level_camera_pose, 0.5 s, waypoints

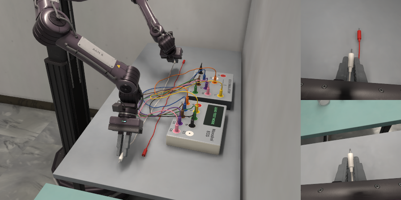R -98 693 748, -12 72 -68, -96 9 27, 11. L 134 692 1488, 27 74 62, 95 -10 -31, 11. Base. Camera 751, 0 54 84, 100 0 0
R475673437488572432404509527011 L534673622527574562595490469011 B500500500

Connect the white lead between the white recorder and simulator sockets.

R486655454532580449416549524000 L536654606559577524581444482000
